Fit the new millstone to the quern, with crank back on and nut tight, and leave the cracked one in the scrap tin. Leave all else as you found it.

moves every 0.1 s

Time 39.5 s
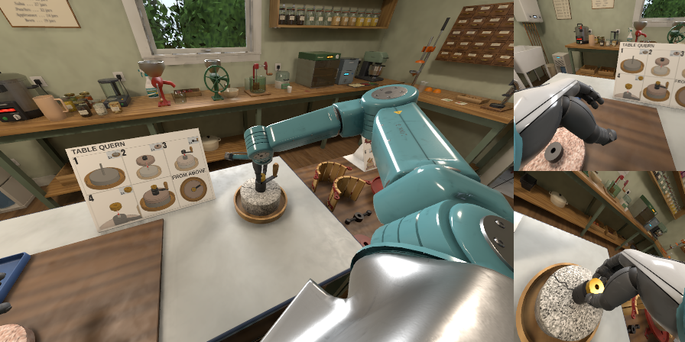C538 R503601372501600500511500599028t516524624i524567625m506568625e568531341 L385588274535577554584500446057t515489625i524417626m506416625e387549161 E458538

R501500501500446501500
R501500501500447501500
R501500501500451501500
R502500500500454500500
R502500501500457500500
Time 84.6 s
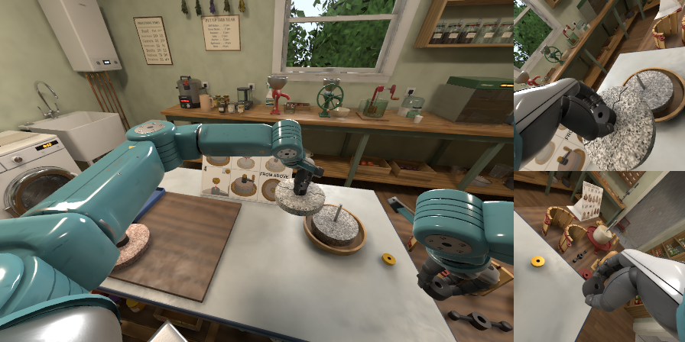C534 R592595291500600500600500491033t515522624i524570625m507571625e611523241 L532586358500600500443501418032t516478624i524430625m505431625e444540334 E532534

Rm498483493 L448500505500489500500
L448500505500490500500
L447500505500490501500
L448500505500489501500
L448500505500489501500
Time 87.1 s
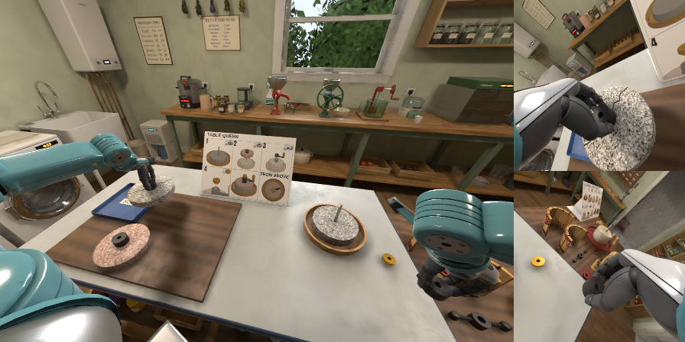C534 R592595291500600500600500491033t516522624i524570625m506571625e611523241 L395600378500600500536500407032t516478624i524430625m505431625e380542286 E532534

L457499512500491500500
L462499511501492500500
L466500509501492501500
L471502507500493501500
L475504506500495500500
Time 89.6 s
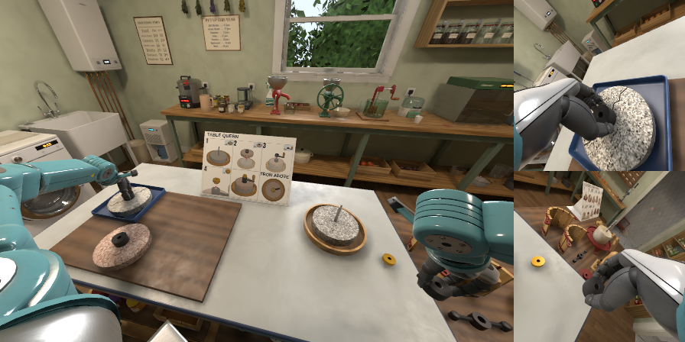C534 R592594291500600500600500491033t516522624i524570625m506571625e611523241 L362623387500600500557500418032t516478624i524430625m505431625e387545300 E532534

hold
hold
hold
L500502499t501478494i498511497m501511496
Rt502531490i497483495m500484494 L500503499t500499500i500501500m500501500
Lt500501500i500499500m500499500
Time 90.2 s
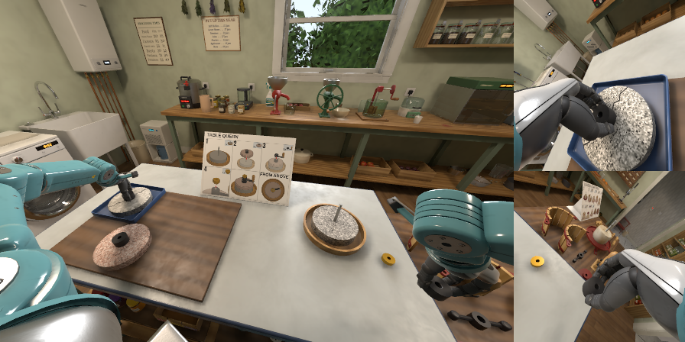C534 R592595291500600500600500491033t516522624i524570625m506571625e611523242 L361623387500600501557501418034t516478625i525429626m505430625e387546301 E532534

L500502499499500500500t500501500i500499500m500499500
L501501499t500501500i500498500m500498500
Lt500502500i500498500m500498500
Lt499508500i499492500m500492500
L500498500t499511499i499487499m501485499
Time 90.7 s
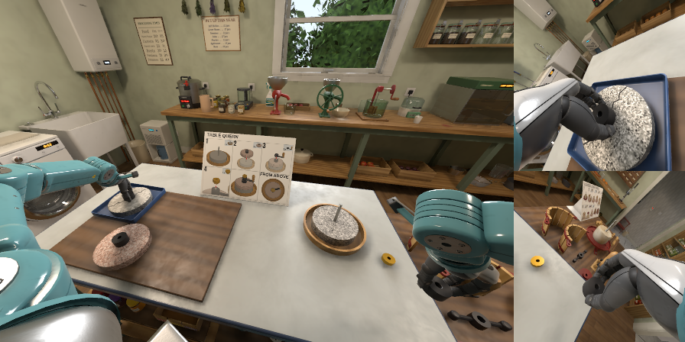C534 R592595291500600500600500491033t515522624i523570625m506571625e611523242 L362623387500600500557500418043t516483625i525424626m505425626e387546301 E532534

L500489500t499508500i499491500m501490500
L500479499t500503500i500498500m501497500
L501471496
L504469490500501500500t500499500
L511477477500502500500e482497468
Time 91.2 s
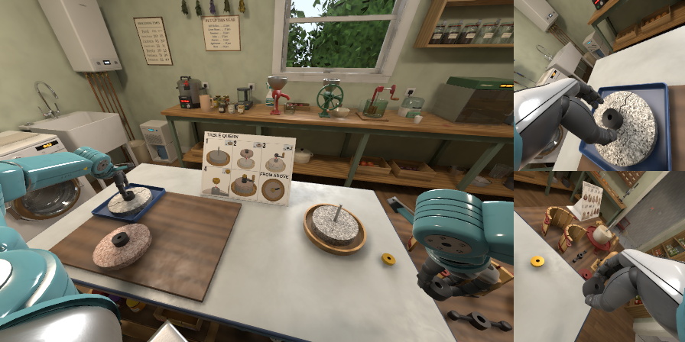C534 R592595291500600500600500491033t515522624i523570625m506571625e611523241 L362612385500600500556500417058t515490624i524417626m506416625e384543295 E532534

L517488465500503500500e481498459
L521496456500503500500e482499454
L522498452499504500500
L523500450499504499500
L524500450499504499500
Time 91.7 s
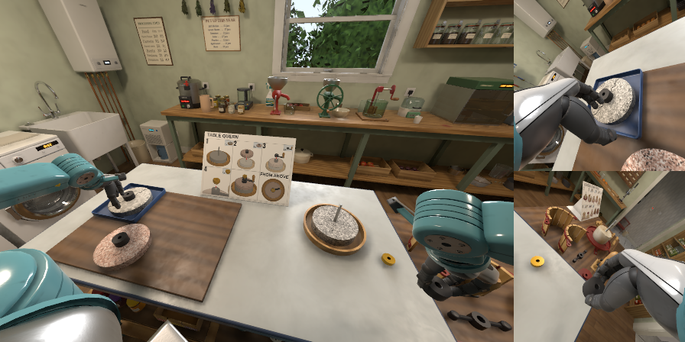C534 R592595291500600500600500491033t515522624i523570625m506571625e611523242 L373609363499600501551501414058t515489624i524417626m506417625e375542271 E532534

L524500452499504499500e495496456
L522501454499504499500e498497459
L519501459499503499500e500496463
L517501464499503499500e502495469
L515502470e502495474
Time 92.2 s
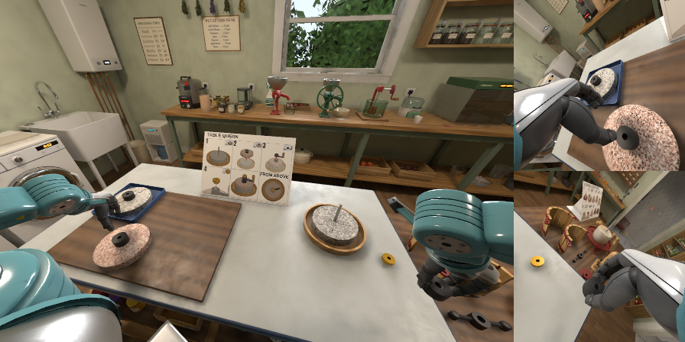C534 R592594291500600500600500491033t515522624i523570625m506571625e611523241 L384608341499600501546501411058t515489624i524417626m506417625e375539251 E532534

L512503476499502499500e502498479
L507504484
L503506492
L502506497
L501504499
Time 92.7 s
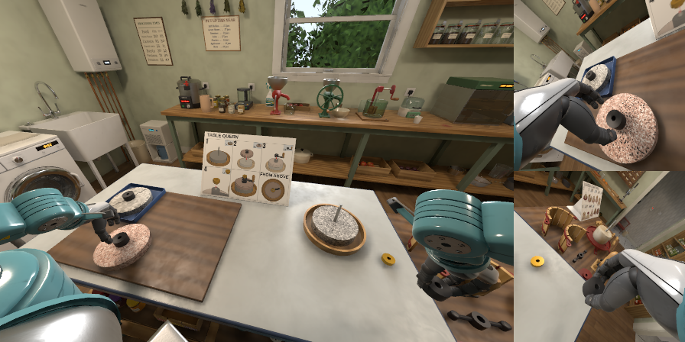C534 R592595291500600500600500491033t515522624i523570625m506571625e611523242 L388611333500600500544500410058t515489624i524417626m506417625e376540245 E532534

hold
L500500499
hold
hold
hold
L498512503t500498500i500501500m500501500
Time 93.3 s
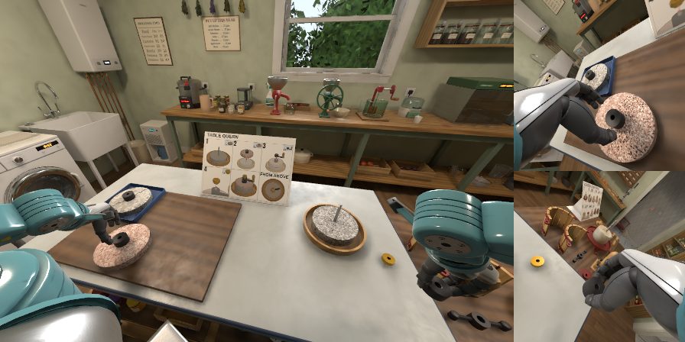C534 R592595291500600500600500491033t515522624i523570625m506571625e611523242 L388611333500600500544500410057t515489624i524417626m506417625e376540245 E532534

L497523507t500490499i499505499m500505499
L498526507t500497500i500501500m500501500
L499523503t500490499i500506500m500506499e499512506
L499518500t500504500i500499500m501500500e500511503
L500512500m500499500e500507503
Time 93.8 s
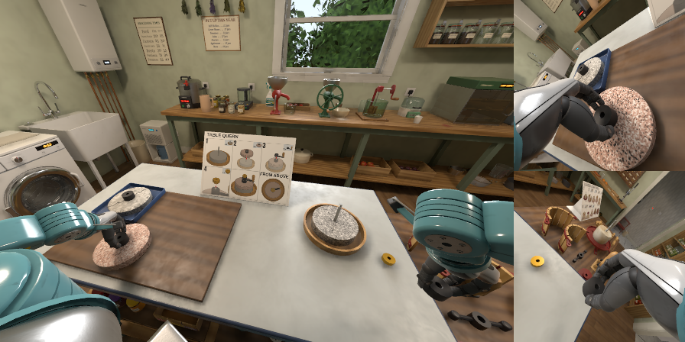C534 R592594291500600500600500491033t515522624i523570625m506571625e611523242 L387623335500600500544500410047t515483624i524421625m506421625e375545249 E532534

L500507500e500504502
hold
L500500500
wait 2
Lt500497500i500503500m500502500
Lt500495500i500505500m500505500
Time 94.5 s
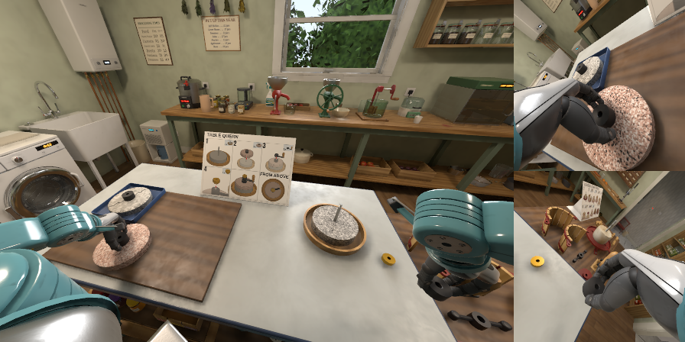C534 R592594291500600500600500491033t515522624i523570625m506571625e611523242 L388624335500600500544500410050t515486624i524421625m506420625e375546250 E532534

Lt500495500i500505500
L499499501t500496500i500505500m500505500
Lt500496500i500505500m500504500
L500500500i500504500m500504500
Lt500497500i500504500m500504500
Lt500502500i500499500m500504500
Lt500493499i500504499m500503499
Lt502476494i499512497m500510496
Lt502469491i498515496m500514495
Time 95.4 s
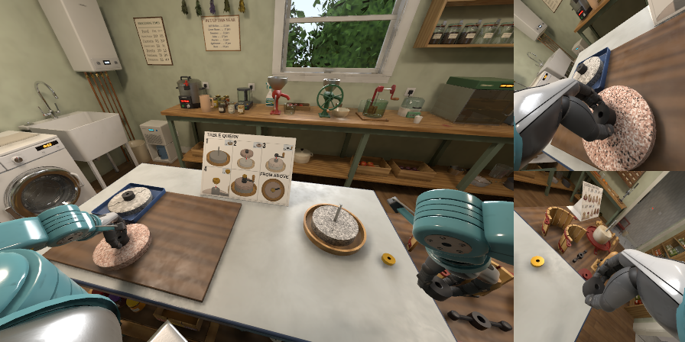C534 R592594291500600500600500491033t515522624i523570625m506571625e611523241 L387624335500600500544500410034t516478624i524429625m506429625e375546250 E532534

Lt502472491
Lt502470491i498516496m500516495
L500499500t502470490i498517496
L500498500t502469490
Rt501531489i499483495 L500497500t503468489m499516494
L500496500t503464487i498519495m499518493
Lt504460484i498521494m499520492
Lt504459483i497522493
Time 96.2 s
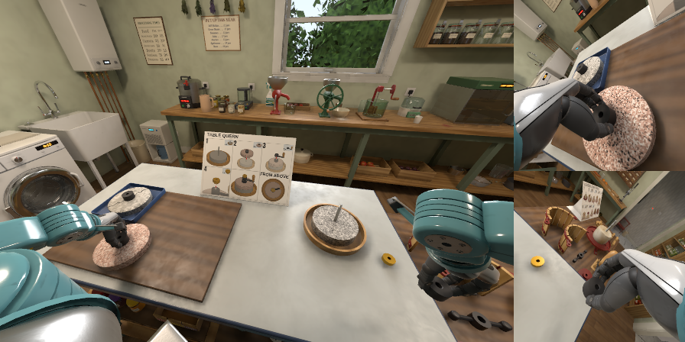C534 R592594291500600500600500491033t513522624i524569625m506571625e611523241 L387624335500600500544500410033t516477624i525430625m505430625e375545250 E532534

hold
Rt504532490
L500496500
L501492500
L501487500
L502480500
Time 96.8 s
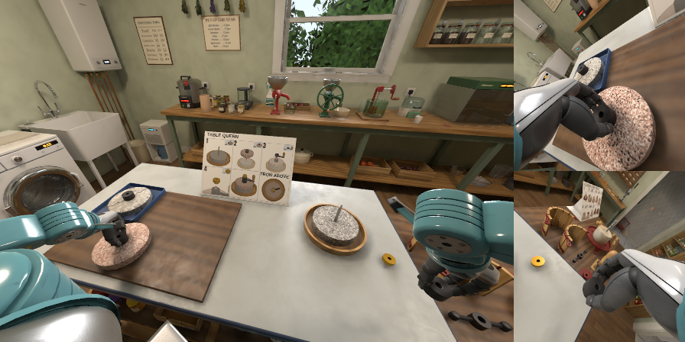C534 R592594291500600500600500491033t513522624i524569625m506571625e611523241 L388622335500600500544500410032t516477624i524430625m505430625e375544249 E532534

Rt505532490 L503477500500501500500
L506473501500502500500e500490495
L507476503
L510479504501502500500
L513482505500503500500
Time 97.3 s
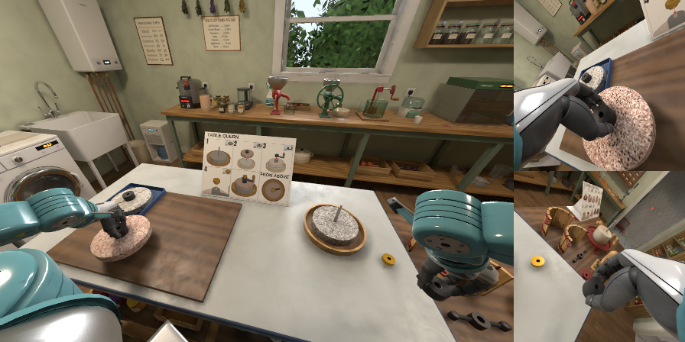C534 R592595291500600500600500491033t514522624i524569625m506571625e611523241 L391612336500600500541500409032t516477624i524430625m505430625e375541249 E532534

L518482508500504500500
L525483511500505500500e500501517
Rt505532489 L533485515501507500500e500505523
L539487518501509500500
L543488520500510500500
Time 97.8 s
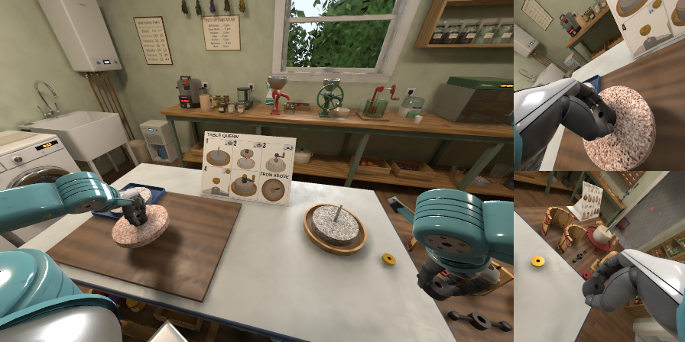C534 R592594291500600500600500491033t515522624i525569625m506571625e611523241 L407607344500600500530500405032t516477624i524430625m505430625e375541259 E532534

L546488522500510500500
L548487523501510500500t503460483e507506544
L548487522501510500500e509506543
L548487521500511500500e512505543
L549487519500511500500
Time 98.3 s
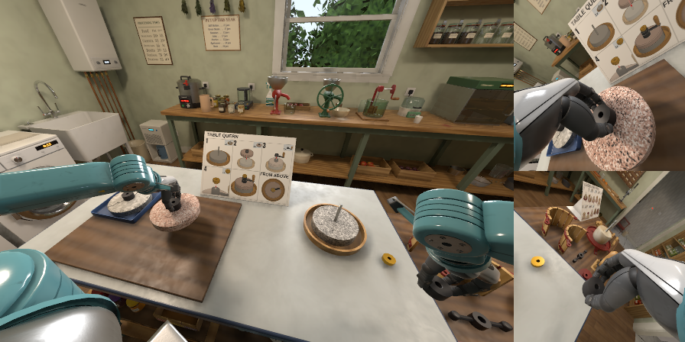C534 R592594291500600500600500491033t515522624i525569625m506571625e611523241 L432602356500600499511499401032t515477624i524430625m505430625e378542282 E532534

L551487514501511500500
L552486507501511500500
L552486501500511500500
L553487497500510499500
L553487496500510499500
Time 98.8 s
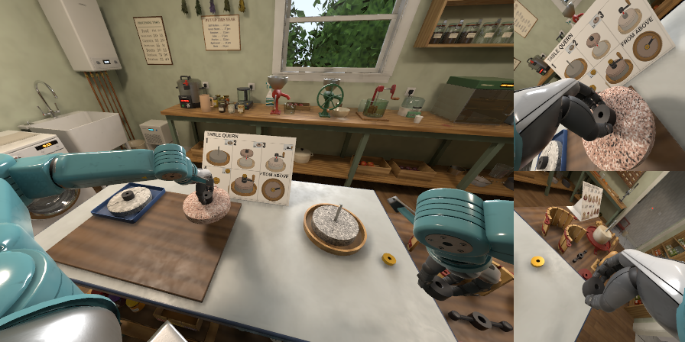C534 R592594291500600500600500491033t515522624i525569625m506571625e611523241 L459598359500600500491500400032t515477624i524430625m505430625e389543303 E532534

L553487495500511500500e528498533
L552487495501511500500e532496532
L552487495501511500500e533495530
L553487495500511499500e535497528
L553486495500511499500e539497526
